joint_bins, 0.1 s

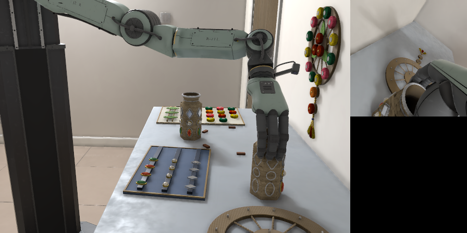R joints -40 63 27 -36 -80 78, 743 411 134, 0 0 -100, 83 -56 0, 87, tips 19 3 149, 28 109 150, 5 109 150, -16 109 145. Torso joints 644. Camera 1261 -188 431, -82 50 -29, 52 85 1

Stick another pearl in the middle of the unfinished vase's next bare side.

128 127 134 128 124 125 207 128 124 128 128 130 128 128 130 128 128 131 128 128
